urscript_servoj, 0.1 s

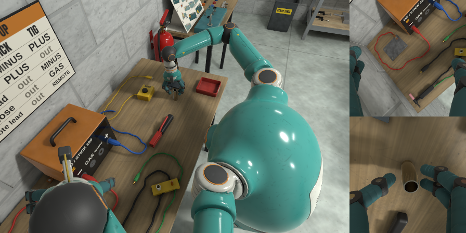R joints 106 69 -81 102 -80 85 25, 488 -214 56, -8 -2 -100, -85 -52 8, 35, tips 0 -27 145, 12 26 146, -12 26 146. L joints 107 138 -39 108 -52 95 -115, 298 446 423, 60 -10 -80, -55 -77 -31, 126, tips 0 75 145, 12 -74 147, -12 -74 147. Torso joints 425. Base. Camera 31 453 840, 36 -52 -78, -84 -54 -3
servoj([1.8425, 1.1969, -1.4223, 1.7880, -1.3933, 1.4911, 0.4343]) # right
rq_move(183) # right
set_thumb([0.000, -0.027, 0.145]) # right
set_index([0.012, 0.026, 0.146]) # right
set_middle([-0.012, 0.026, 0.146]) # right
servoj([1.8710, 2.4093, -0.6749, 1.8882, -0.9023, 1.6590, -2.0044]) # left
rq_move(0) # left
set_thumb([0.000, 0.075, 0.145]) # left
set_index([0.012, -0.074, 0.147]) # left
set_middle([-0.012, -0.074, 0.147]) # left
set_torso([0.425])
set_base([0.000, 0.000, 0.0000])

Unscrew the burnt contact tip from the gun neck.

servoj([1.9250, 1.2169, -1.3967, 1.7760, -1.3275, 1.5723, 0.5719]) # right
rq_move(196) # right
set_thumb([0.000, -0.024, 0.145]) # right
set_index([0.012, 0.022, 0.146]) # right
set_middle([-0.012, 0.022, 0.146]) # right
